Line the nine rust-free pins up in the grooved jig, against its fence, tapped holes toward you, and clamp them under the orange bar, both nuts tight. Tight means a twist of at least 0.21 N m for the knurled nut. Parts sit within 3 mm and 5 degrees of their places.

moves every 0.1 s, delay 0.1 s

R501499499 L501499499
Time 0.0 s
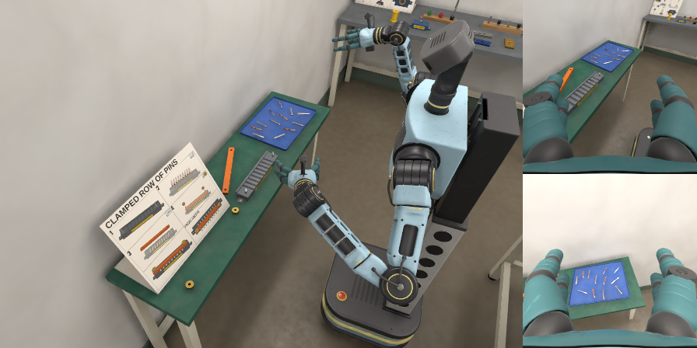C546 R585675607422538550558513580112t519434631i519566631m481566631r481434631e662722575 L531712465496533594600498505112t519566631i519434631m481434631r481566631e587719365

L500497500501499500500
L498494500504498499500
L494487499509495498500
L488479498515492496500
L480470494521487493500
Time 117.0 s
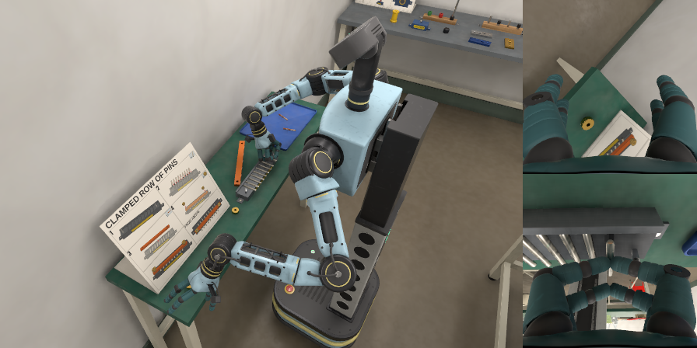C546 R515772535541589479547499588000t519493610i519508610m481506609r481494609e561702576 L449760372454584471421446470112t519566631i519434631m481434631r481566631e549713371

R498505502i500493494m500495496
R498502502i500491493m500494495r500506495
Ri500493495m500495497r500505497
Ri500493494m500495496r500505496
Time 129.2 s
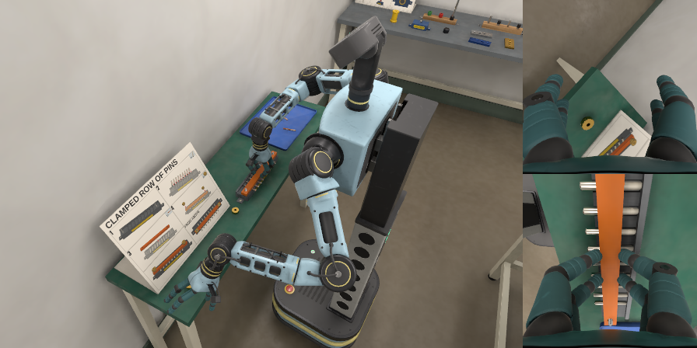C546 R501770517500600500412500547017t519484630i519517630m481517630r481484630e553698571 L449760372454584471421446470112t519566631i519434631m481434631r481566631e549713371

hold
Rt500516493i500472485m500472485r500526487 Lt500494500i500506500m500506500r500494500
Rt500506498i500490496m500490496r500509496 L500496501501497499500t500488500i500512500m500512500r500488500
Rt500499500i500501500m500501500r500499500 L500492503501493498500t500488500i500512500m500512500r500488500
R501494500t500497500i500503500m500503500r500497500 L498491505503486497500t500489500i500511500m500511500r500489500
R502488501500499500500t500496500i500505500m500505500r500496500 L497493508504481496500t500489500i500511500m500511500r500489500
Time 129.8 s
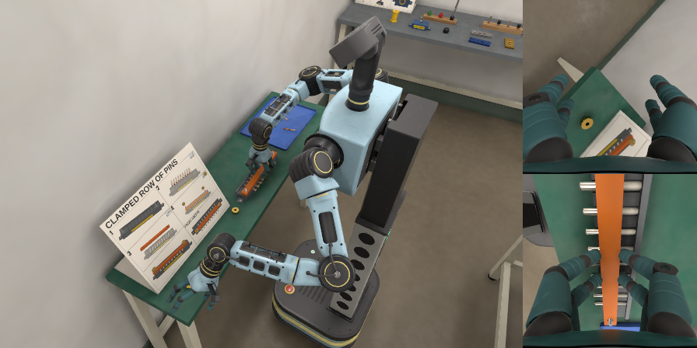C546 R501770517500600500412500547020t519482630i519518631m481518631r481482630e553698571 L449760372455584470422447467096t519556631i519443631m481443631r481557631e548713371

R505480507500494499500t500493500i500507500m500507500r500493500 L495495509505476495500t500489500i500511500m500511500r500489500
R510476515500487498500 L494496510506473495500t500489500i500511500m500511500r500489500
R518479529499475496500 L494497511507470494500t500489500i500511500m500511500r500489500
R525484540499465495500t500498500e524479528 L494497512508468495500t500489500i500511500m500511500r500489500
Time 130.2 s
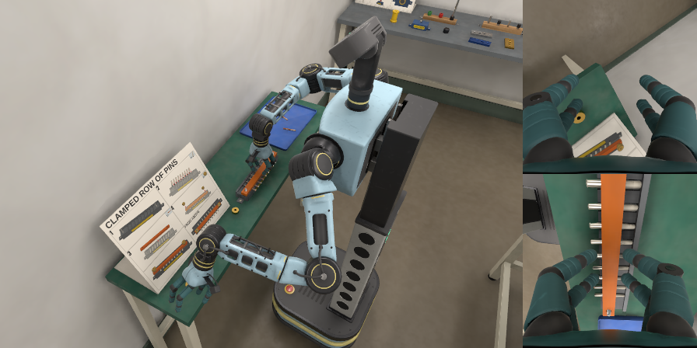C546 R502765519500600500409500542032t519476630i519525631m481524631r481476631e554696573 L448758375467588465429453448071t519543631i519455631m481455631r481545631e539717371

R531489549500457493500t500499500e530479530 L494498513508467495500t500488500i500511500m500511500r500489500
R533492552500454493500t500500501 L493499513509466496500t500490500i500512500m500512500r500488500
R534494553501452492500 L493501512509466496500t500495500i500505500m500505500r500495500
R534494554502452492500 L493502512510465497500t500497500i500506500m500506500r500494500
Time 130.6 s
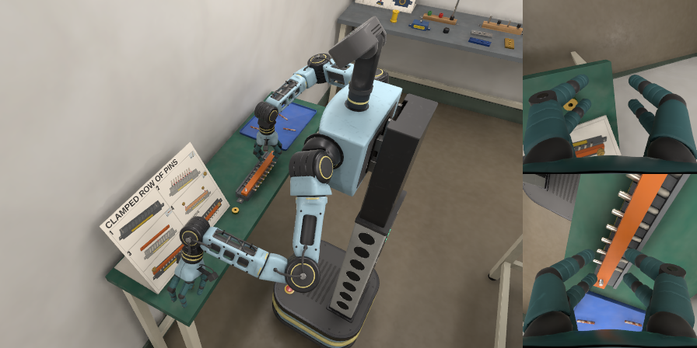C546 R512761534506600501400506496036t519474631i519526631m481526631r481474631e566689584 L446758379487593465454463419043t519528631i519469632m481469632r481531632e524722377

R535495554503452493500 L494503512510466498500t500496499i500505499m500505499r500495499
R535495554504452493500 L494503512510466500500t500491498i500512497m500512497r500488497e476505514
R536496554505452494500 L494504512510466501500t500499500i500502500m500502500r500498500e480499507
R536496554506451494500 L494504511510465502500t500502500e483494501
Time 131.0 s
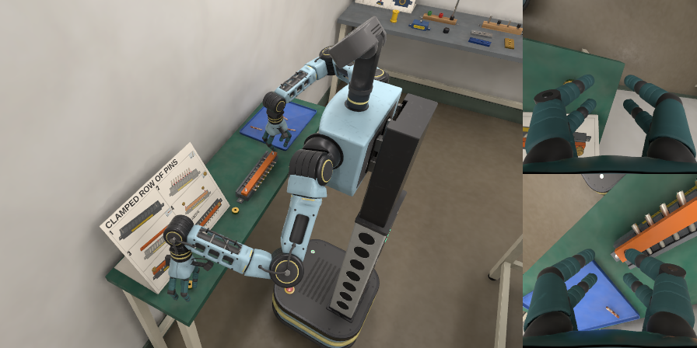C546 R521759549510599508413513452036t519474631i519526631m481526631r481474631e575685589 L444759382499596472483473405033t519524631i519475631m481475631r481525631e517724381

R536497553506451495500 L494505511510465503500i500496501m500496501r500504501e487493498
R535497553506452496500 L494506511510466504500e491493496
R536497553507452497500 L495508511509466504500e495494495
R536498553507452497500 L495508511508467505500e498494494
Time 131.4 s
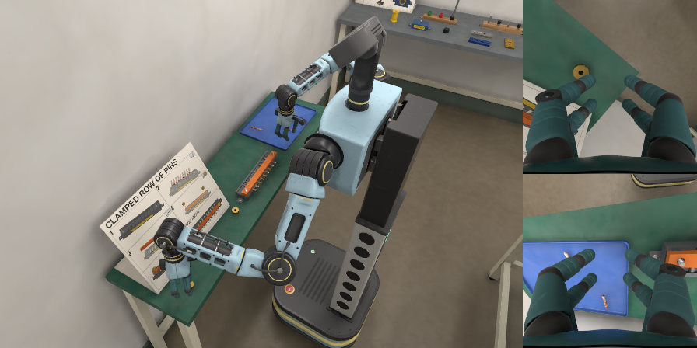C546 R533758568507598520455521413036t519474631i519526631m481526631r481474631e595680593 L442762387506599485525484404035t519526631i519474631m481474631r481526631e512722381

R536498553508452498500 L496509510508468506500e501494494
R536499553508452499500 L496509510507470506500e503495494
R535499551507454501500 L497509508506474505500e504498497
R533500548507457502500 L498509507505479504500
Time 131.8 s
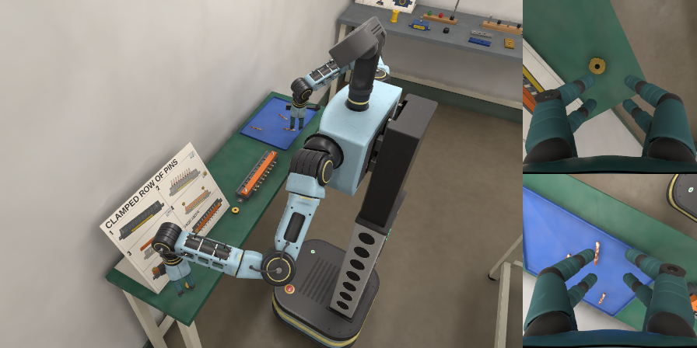C546 R544758585495596528505528404036t519474631i519526631m481526631r481474631e618678591 L440765390504600495557494418036t519526631i519474631m481474631r481526631e513720379

R526501538506466502500 L499509505504485504500
R520502527505475501500 L499509503503489503500
R512502516 L499506502
R506501508502493500500
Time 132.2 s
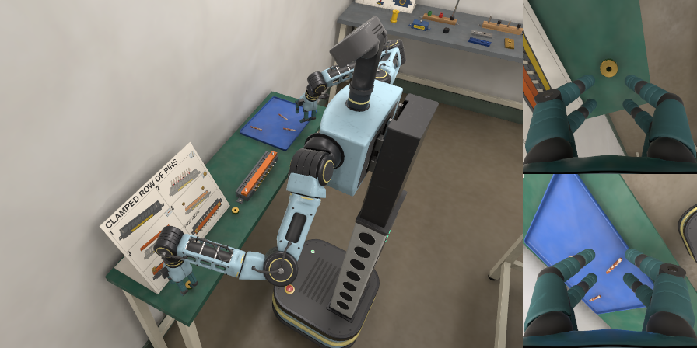C546 R551758596484594529536533413036t519474631i519526631m481526631r481474631e631678585 L439767392501600499569499428036t519526631i519474631m481474631r481526631e514722380

hold
hold
hold
hold
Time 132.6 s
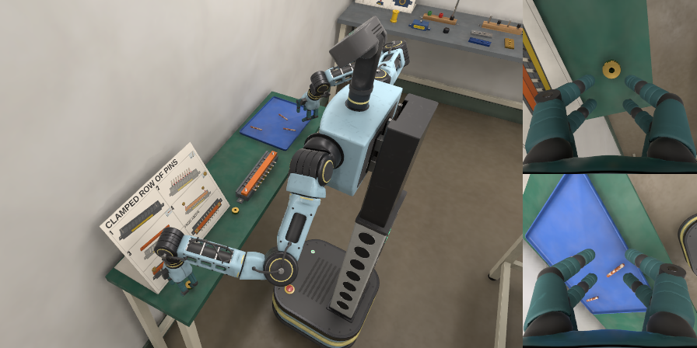C546 R553758598482594529541534416036t519474631i519526631m481526631r481474631e633678584 L439768392500600500571500430036t519526631i519474631m481474631r481526631e514722380

hold
hold
R500500499
L501499499
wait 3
L503507500
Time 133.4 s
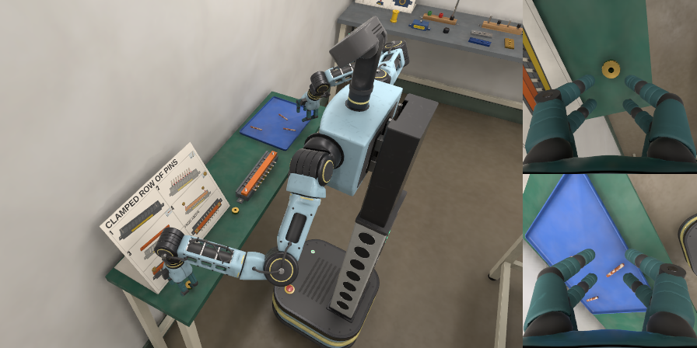C546 R552758598482594529541534416036t519474631i519526631m481526631r481474631e633678584 L439768392500600500571500430036t519526631i519474631m481474631r481526631e514722380

L505515500
L505518500
L504517500
L502515500
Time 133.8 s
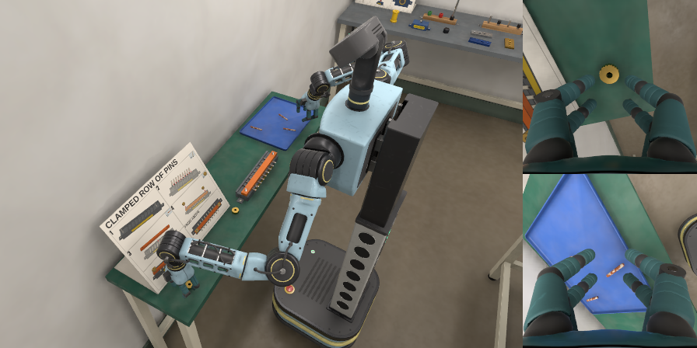C546 R552758598482594529541534416036t519474631i519526631m481526631r481474631e633678584 L440773392500600500571500430036t519526631i519474631m481474631r481526631e515723381

L501514500
hold
L501505500
hold
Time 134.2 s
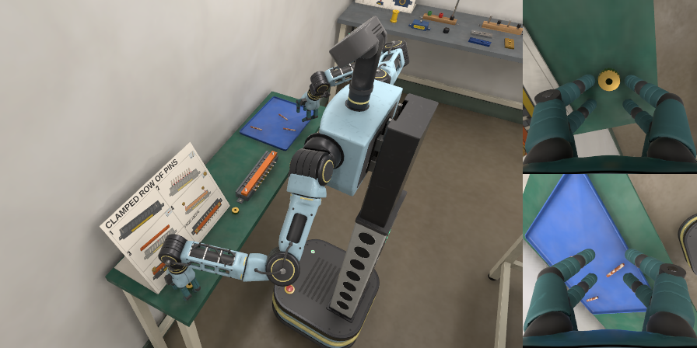C546 R552759598482594529541534416036t519474631i519526631m481526631r481474631e633678584 L440776392500600500571500430036t519526631i519474631m481474631r481526631e516724381

hold
hold
Lt500495500i500506500m500506500r500494500
L500500500t500499500i500503499m500503499r500497499
Lt500495499i500509498m500509498r500491498
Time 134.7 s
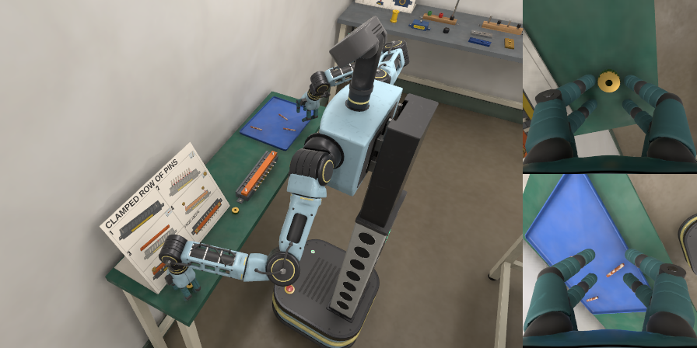C546 R552759598482594529541534415036t519474631i519526631m481526631r481474631e633678584 L440777392500600500571500430030t519523631i519477631m481477631r481523631e516724381

Lt500496500i500505500m500505500r500495500
hold
Lt500502501i500498501m500503501r500498501
Lt500499500i500502500m500501500r500499500
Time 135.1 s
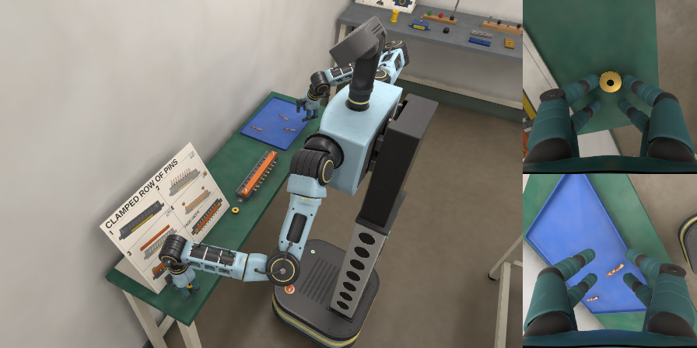C546 R552758598482594529541534416036t519474631i519526631m481526631r481474631e633678584 L440777392500600500571500430026t519521631i519480631m481482631r481518631e516724381

Lt500494498i500510497m500508497r500492497
Lt500488496i500518494m500515494r500485494
Lt500487496i500520492m500517493r500482493
L501498499r500487495
L501493499t500487496i500520492
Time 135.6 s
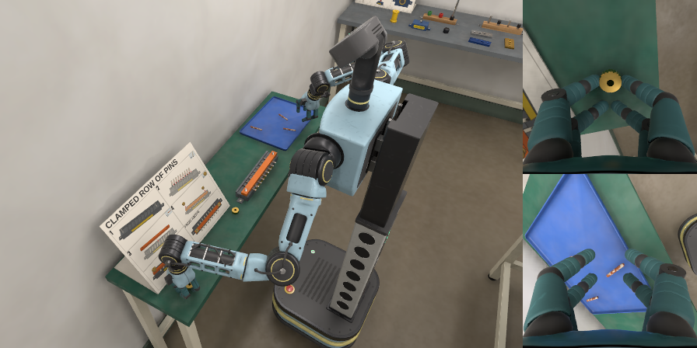C546 R552758598482594529541534416036t519474631i519526631m481526631r481474631e633678584 L440777392500600500571500430022t519519630i519481631m481494627r481506627e516724381

L501486500
L502474503500499500500
L505465509500497500500
L513466525500491500500e503498497
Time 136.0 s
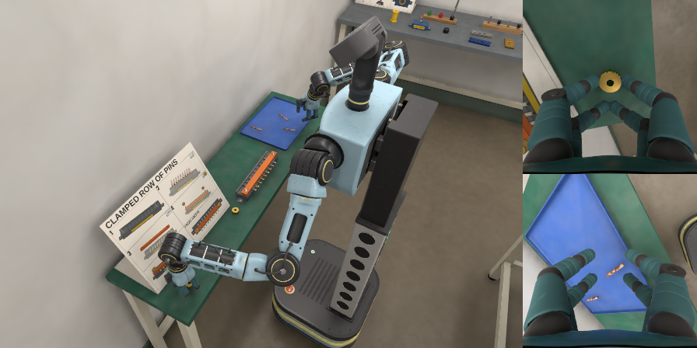C546 R552758598482594529541534416036t519474631i519526631m481526631r481474631e633678584 L440772393500600500571500430022t519519630i519481631m481494627r481506627e516723380

L523473542500486500500e506496493
L530482556500482500500e506492489
L533487563500480500500e502487487
L535490566501479499500e495483486
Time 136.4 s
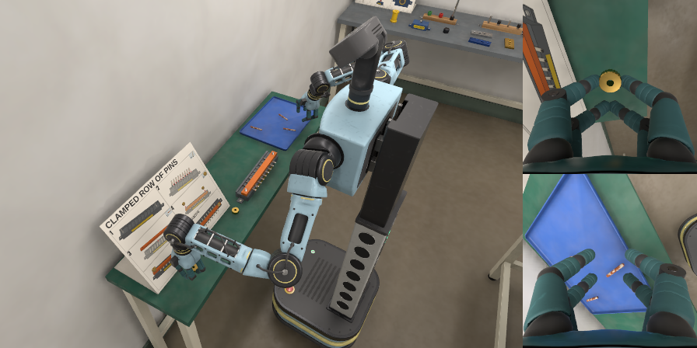C546 R552759598482594529541534416036t519474631i519526631m481526631r481474631e633678584 L445764403499600499579500439022t519519630i519481631m481494627r481506627e517722379

L536492567501478499500e487480488
L537494567501478499500e481484493
L537495566502478499500e476487499
L537495566502478499500e471492506
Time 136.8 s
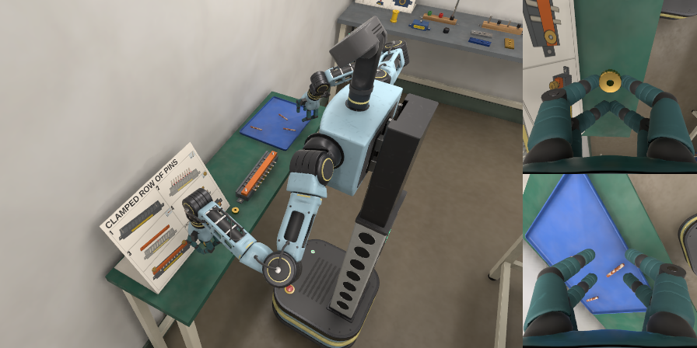C546 R552758598482594529541534416036t519474631i519526631m481526631r481474631e633678584 L456761424499600498591500459022t519519630i519481631m481494627r481506627e514717375

L536495566502478499500e466494513
L536496566502478499500e463498521
L536496566502478499500e466508531
L536496566501478499500e468515540
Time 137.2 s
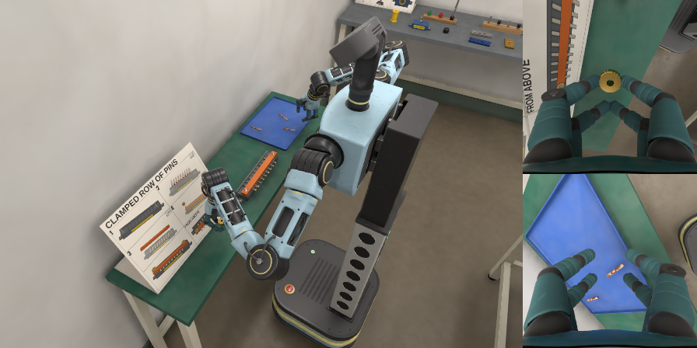C546 R552758598482594529541534416036t519474631i519526631m481526631r481474631e633678584 L467760445499600499598500481022t519519630i519481631m481494627r481506627e504715379

L536496566501478500500e470518548
L535496567501479500500e470516553
L535497567501479500500e472513557
L535497567501479500500e473509561
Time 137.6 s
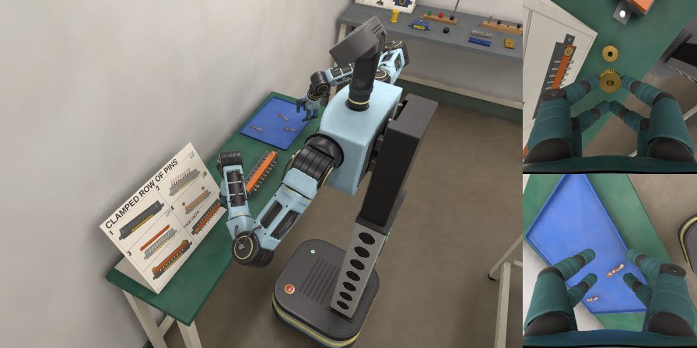C546 R552759598482594529541534416036t519474631i519526631m481526631r481474631e633678584 L480759468500600499600500508022t519519630i519481631m481494627r481506627e492721397

L535498567501478500500e475505564
L535498567501478500500e477500566
L535498567501478500500e480495568
L535499566501479500500e484490569
